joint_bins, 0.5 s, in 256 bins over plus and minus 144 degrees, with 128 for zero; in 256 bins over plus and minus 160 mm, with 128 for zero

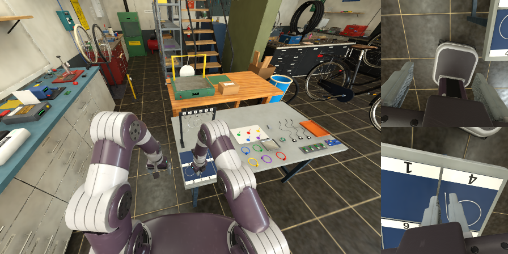R joints -18 63 -6 108 -2 16 168, 435 -67 50, -1 -2 -100, -55 84 -1, 16. L joints -5 20 26 114 0 21 4, 380 163 171, 0 0 -100, 0 -100 0, 94. Torso joints 779. Base. Camera 26 -1 858, 73 -2 -69, -2 -100 0

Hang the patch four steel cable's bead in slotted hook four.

128 132 129 126 128 125 132 44 128 128 128 128 128 128 128 255 128 128 128 128
